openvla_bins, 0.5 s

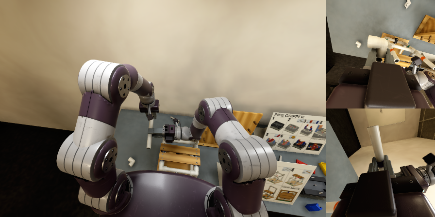R -65 125 685, -100 -2 3, -1 -62 -78, 20. L -62 43 751, 6 57 82, 100 -1 -7, 27. Base. Camera 990, 0 -63 -78

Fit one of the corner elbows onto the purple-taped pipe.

128 128 128 128 128 128 0 127 140 118 128 128 128 46 128 128 128
